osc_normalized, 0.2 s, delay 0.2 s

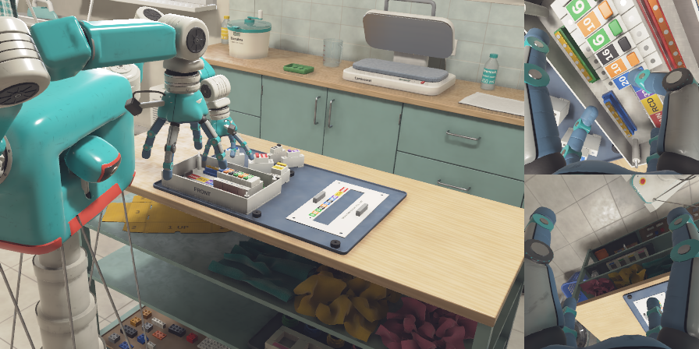R 391 -150 368, 0 0 -100, 0 100 0, 126, tips 0 -73 123, 72 0 123, 0 72 123, -72 0 123. L 271 485 106, 20 -3 -98, -12 -99 1, 48, tips 0 30 121, 77 0 121, 0 -31 121, -80 0 120. Base. Camera 751 -1025 756, -22 89 -40, 97 25 4

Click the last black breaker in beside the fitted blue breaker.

[0.000, 0.000, 0.000, 0.000, 0.000, 0.000, -1.00, 0.000, 0.000, 0.000, 0.000, 0.000, 0.000, 0.000, 0.000, 0.000, 0.000, 0.000, 0.000, 0.076, 0.201, -0.004, -0.003, 0.003, 0.557, 0.12, 0.000, 0.000, 0.000, 0.021, 0.000, -0.018, 0.000, 0.000, 0.000, -0.023, 0.000, -0.015, 0.000, 0.000, 0.000]
